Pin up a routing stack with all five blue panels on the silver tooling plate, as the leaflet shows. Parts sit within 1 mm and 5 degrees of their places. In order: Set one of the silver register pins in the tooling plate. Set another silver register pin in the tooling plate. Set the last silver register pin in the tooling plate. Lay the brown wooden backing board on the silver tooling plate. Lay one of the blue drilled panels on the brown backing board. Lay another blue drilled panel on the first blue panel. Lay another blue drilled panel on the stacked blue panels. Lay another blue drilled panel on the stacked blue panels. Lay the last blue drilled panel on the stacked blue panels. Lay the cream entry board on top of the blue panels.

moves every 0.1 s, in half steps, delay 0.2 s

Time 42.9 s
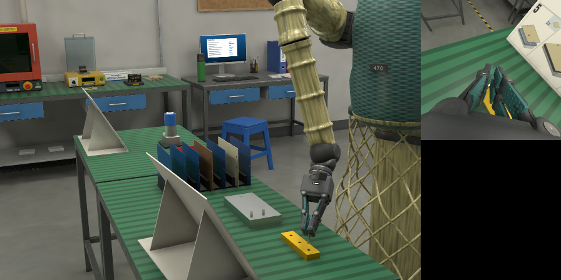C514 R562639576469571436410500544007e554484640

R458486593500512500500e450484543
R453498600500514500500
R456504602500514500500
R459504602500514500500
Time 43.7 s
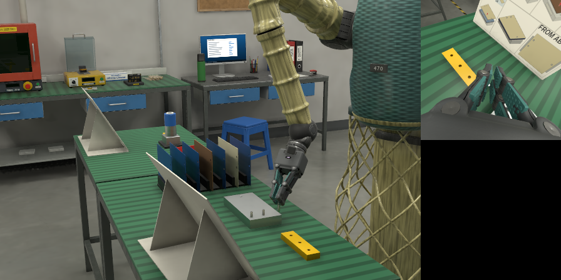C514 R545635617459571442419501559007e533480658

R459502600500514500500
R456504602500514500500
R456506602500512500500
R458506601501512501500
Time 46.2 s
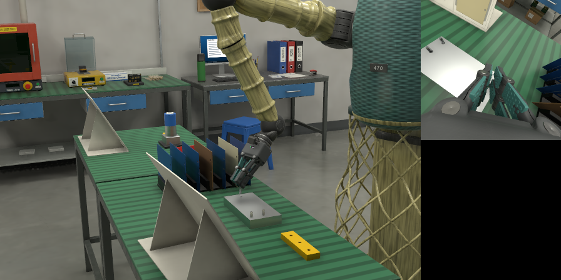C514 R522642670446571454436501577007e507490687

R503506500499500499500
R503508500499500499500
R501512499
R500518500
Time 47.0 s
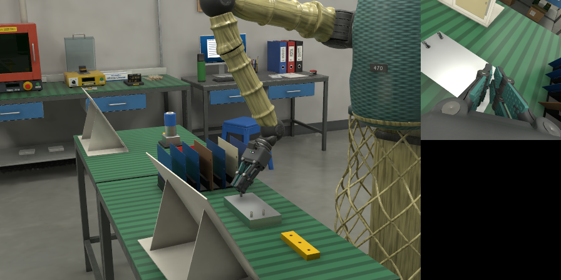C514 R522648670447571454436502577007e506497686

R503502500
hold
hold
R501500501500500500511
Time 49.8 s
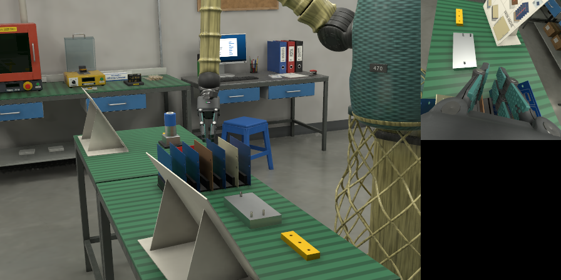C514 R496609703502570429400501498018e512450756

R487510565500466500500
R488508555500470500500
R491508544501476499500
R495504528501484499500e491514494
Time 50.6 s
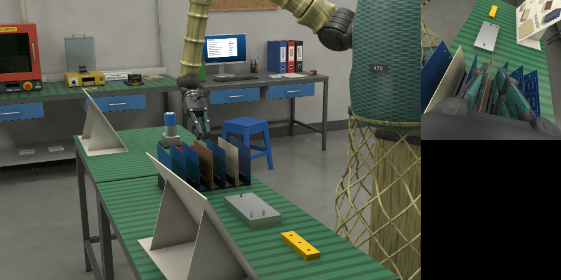C514 R491613722525571434406500465018e508456749

R501498499
hold
hold
hold
R503510494
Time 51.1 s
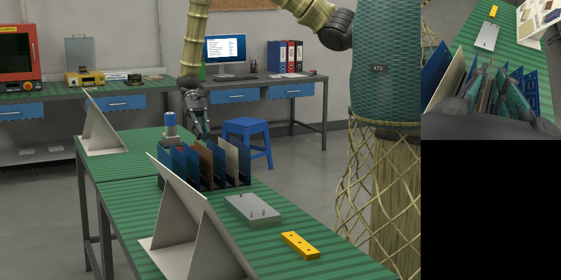C514 R491612722525571434406500465018e508456749

R506522491500502500500
R507532493
R507534493499502499500
R504528493
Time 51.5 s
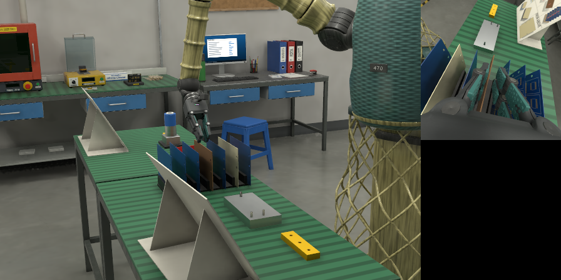C514 R492617720524571434406500466018e506459750

R503518497
R503508497
hold
hold
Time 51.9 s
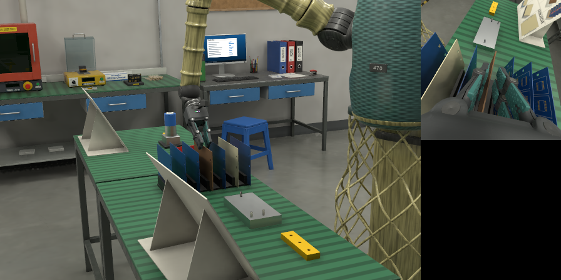C514 R492621719525570433406501466018e503463751

R500498500500500500482
hold
hold
R503500500
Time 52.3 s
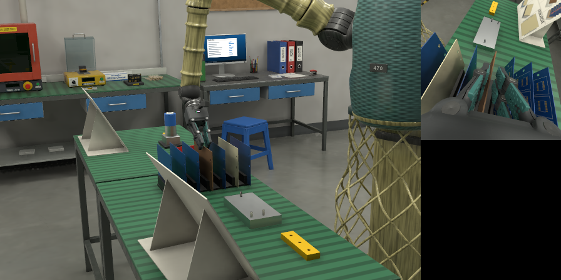C514 R492621719525570433406501466002e503463751

hold
hold
hold
R501482499e510484501
R501462499e518466495
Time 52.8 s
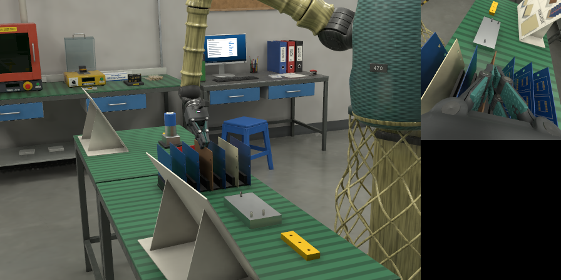C514 R492621720525570433406501466002e503463751

R503436497e529444484
R505422489e539434474
R513436455503500494500e535448453
R523462419504500490500e522470435
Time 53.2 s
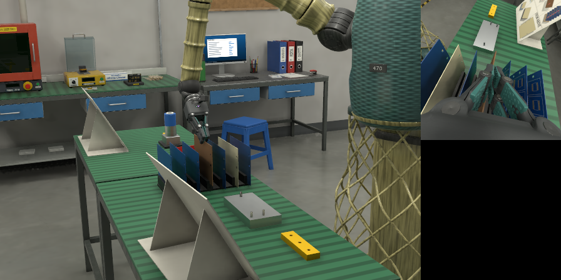C514 R492612719524570433406500466002e510453748

R525484396505498486500e512486425
R527496392504500484500e507498424
R528498391503500486500e509502422
R530496392504500487500e512502422
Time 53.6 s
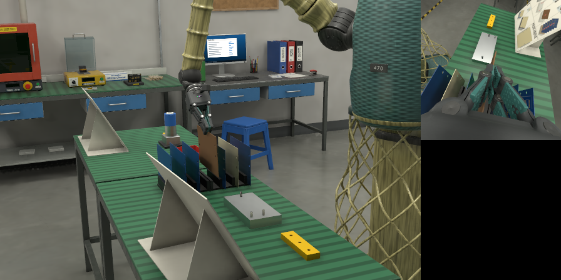C514 R497605702530570436406510466002e513449732

R530496392505500486500e514504422
R531500393505502483500e513510421
R525510402507500479500e507524418
R519522418508500472500
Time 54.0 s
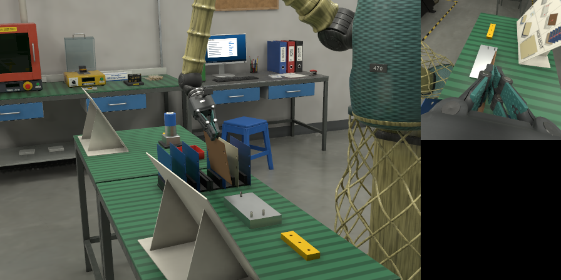C514 R504604679538569439408521467002e516450715

R513534440511500466500
R509538456512500464500
R507540465512500464500
R505540466512500464500
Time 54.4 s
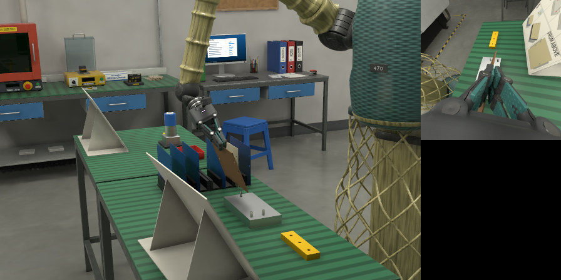C514 R508610663553563444416544469002e515461697

R507540467512500464500
R507540467514500466500
R508540466514502466500e481582471
R508538466512502464500e481586476
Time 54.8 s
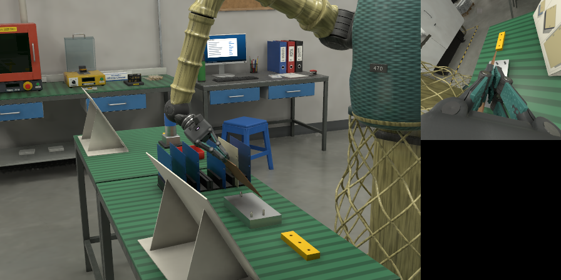C514 R509619656569552450431567474002e512478687

R507538467512500464500e484586479
R507540467512500464500
R507540467511502466500
R507542470512502467500
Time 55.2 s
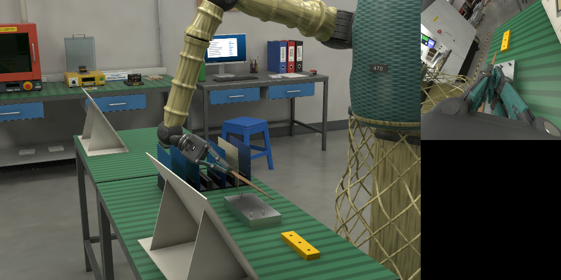C514 R510627648582537455451586482002e508497681

R507542473511500469500
R507546476511500472500
R507546479508502474500
R505544483507502479500
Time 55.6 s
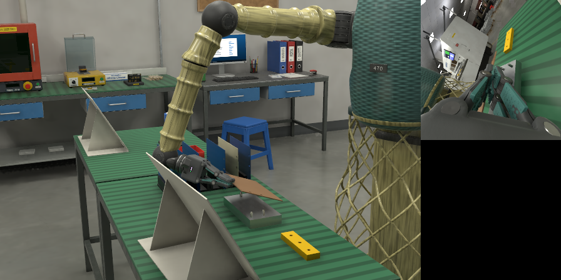C514 R511636642589520458474596490002e507517678

R504534490505502486500
R504522493503502491500
R503510497501502496500
R501504499
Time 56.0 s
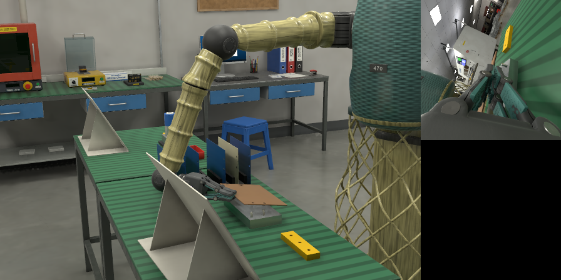C514 R512645639591510459487599495002e508531678

hold
hold
hold
hold
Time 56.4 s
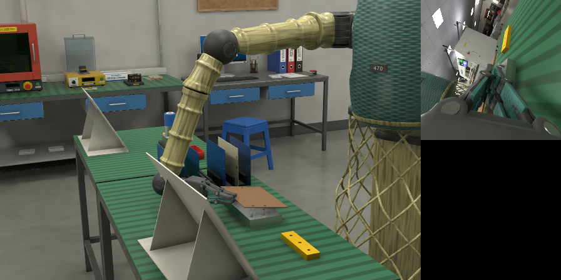C514 R512646639590509458488599496002e508532678

hold
R499504501500500497500
R496510501501500496500
R494514503500500494500
R496514501500500494500
R499512501e497520509
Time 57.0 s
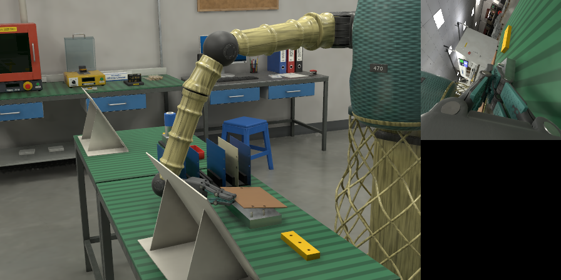C514 R511647639591507458490599496002e508534678

R503514500e499514507
R503514500
R500512500
R500506500
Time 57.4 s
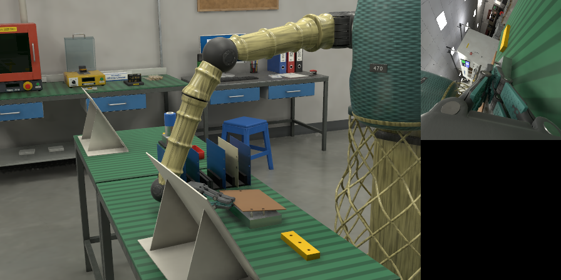C514 R511651639591505458492600496002e507539680

hold
hold
R501500499500500500524
hold
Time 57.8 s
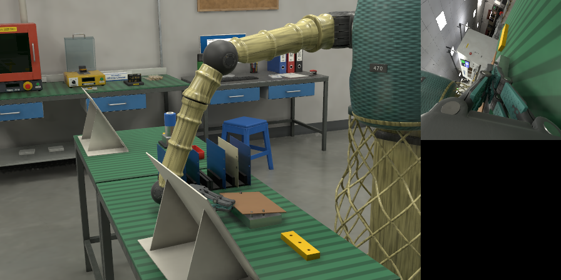C514 R511652639591505458492600496002e508540680

hold
R501498501
hold
hold
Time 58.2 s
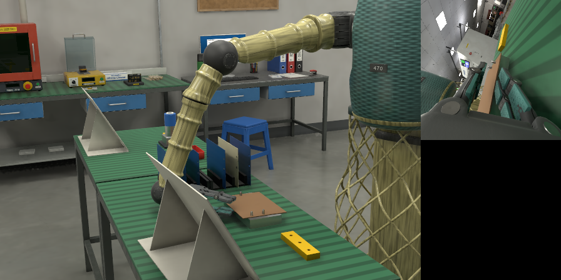C514 R511652639591505458492600496030e508541680

hold
R493500496
R483500495
R472498498500500503500
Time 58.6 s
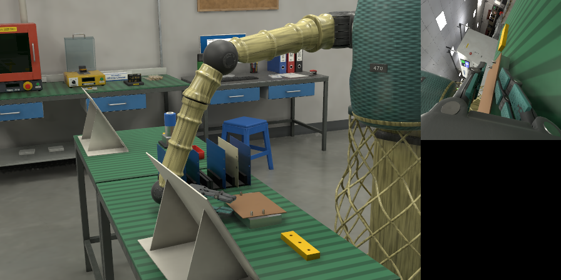C514 R511652639591505458492600496030e508541680

R466492503499500507500
R465470513495500517500
R466446523492500526500
R475424526489502531500e485378513
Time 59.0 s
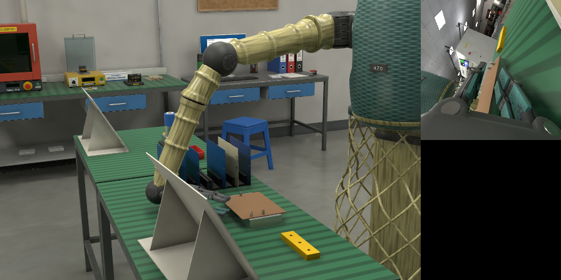C514 R504651639591508458488599495030e507538681

R483412526486500534500e490364516
R486408526488500536500e502358513
R485412527489500537500e510364513
R481416531488498536500e513372521
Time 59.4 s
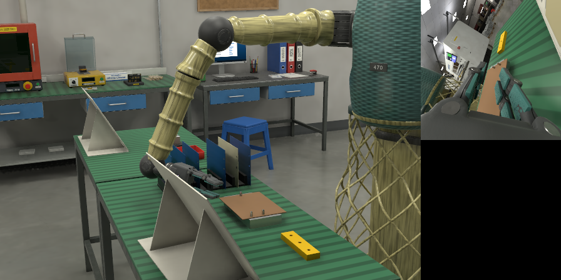C514 R499635645586525456466593486030e505510684

R478426537488498536500e515388525
R472438546488498536500e513400535
R467448551489498534497e510414541
R460460561489500534500e506428548
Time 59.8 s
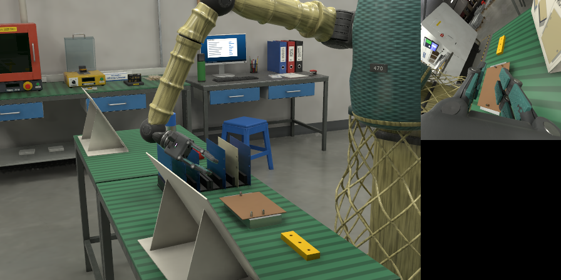C514 R495620651578541452445581479030e507490688

R456472569488500536496e502440552
R452486578489498534500e495456559
R445496586491498535500e490468565
R443504590489500534500e485480570
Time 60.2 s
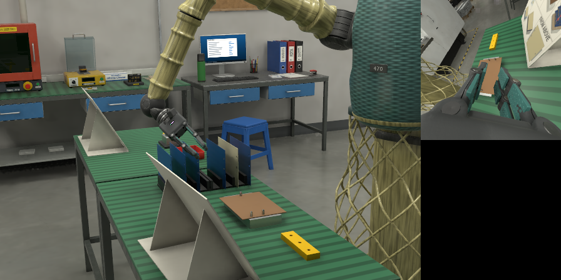C514 R486611666563557447424558472025e507472702

R442508591491500533496e484486574
R442508591491500533500e484488579
R443508590489500534500e486492581
R445508588489500534500e487494585
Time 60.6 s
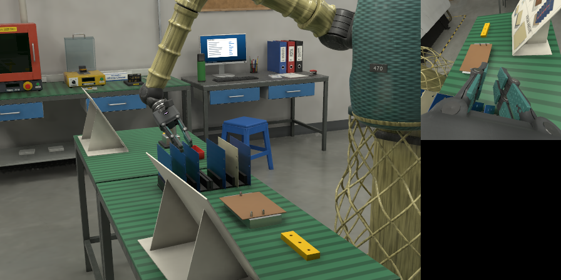C514 R473612685548566442412535468021e504468718

R446508584492500531497e490498585
R454506570493500527500
R464506557493500521500
R478502537496500516500
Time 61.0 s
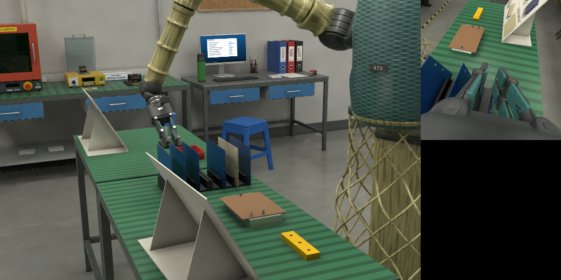C514 R460614704531571437407511466018e501468736

R488500521499500510500
hold
R500498503
hold
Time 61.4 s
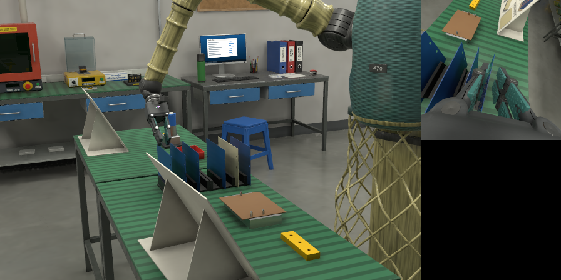C514 R456614711524572434406501466018e501469742

hold
R501500499
hold
hold
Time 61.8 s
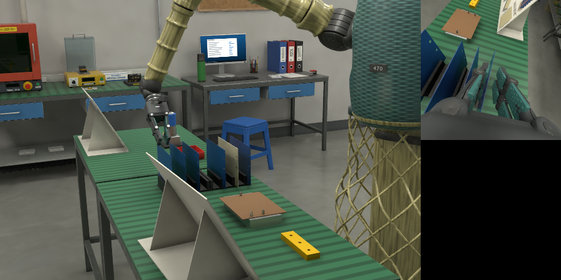C514 R455614711524572435406501466018e501469742

hold
R504506496
R506516491
R505524489e492518506
R504528490e490520507
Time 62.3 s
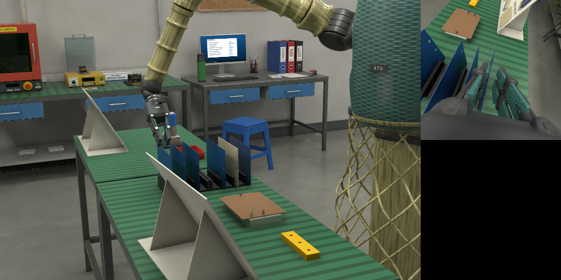C514 R456616711524572435406501466018e500470741

R503522494e492518503
R503514497e496512499
hold
R501500499
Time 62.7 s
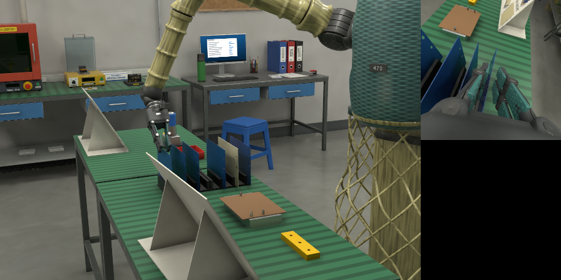C514 R456621709524572435406501466018e499474742

R501498499500500500481
hold
hold
hold
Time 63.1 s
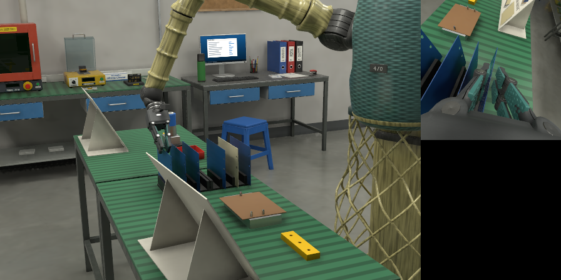C514 R456621709524572434406501466001e499474742

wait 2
R500480500
R500460500
R501434496500500497500
R505420489501498496500e525446485
